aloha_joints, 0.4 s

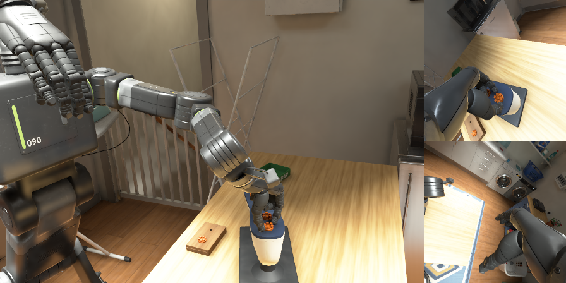R joints 116 37 -71 96 -97 103 -123, 441 -154 1358, 0 0 -100, 100 0 0, 96, tips 15 -12 123, 21 106 124, 4 106 125, -13 107 122, -28 104 102. L joints 80 11 -82 54 46 -108 116, 591 182 1018, 1 0 -100, -18 -98 0, 14, tips 14 -27 124, 15 -67 126, 7 -44 65, -10 -42 58, -21 -40 53. Torso joints 381. Base. Camera 949 -421 1480, -60 72 -35, 78 62 -6
[1.401, 0.200, -1.423, 0.936, 0.798, -1.877, 2.022, 0.14, 0.014, -0.027, 0.124, 0.015, -0.067, 0.126, 0.007, -0.044, 0.065, -0.010, -0.042, 0.058, -0.021, -0.040, 0.053, 2.026, 0.641, -1.242, 1.674, -1.696, 1.804, -2.148, 1.00, 0.015, -0.012, 0.123, 0.021, 0.106, 0.124, 0.004, 0.106, 0.125, -0.013, 0.107, 0.122, -0.028, 0.104, 0.102, 0.381, 0.000, 0.000, 0.000]

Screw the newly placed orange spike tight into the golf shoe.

[1.408, 0.071, -1.383, 0.668, 0.802, -1.936, 2.127, 0.08, 0.015, -0.029, 0.124, 0.016, -0.059, 0.125, 0.007, -0.043, 0.075, -0.010, -0.040, 0.066, -0.021, -0.039, 0.060, 2.027, 0.642, -1.241, 1.675, -1.695, 1.805, -2.147, 1.00, 0.015, -0.012, 0.123, 0.021, 0.106, 0.124, 0.004, 0.106, 0.125, -0.013, 0.107, 0.122, -0.028, 0.104, 0.102, 0.381, 0.000, 0.000, 0.000]
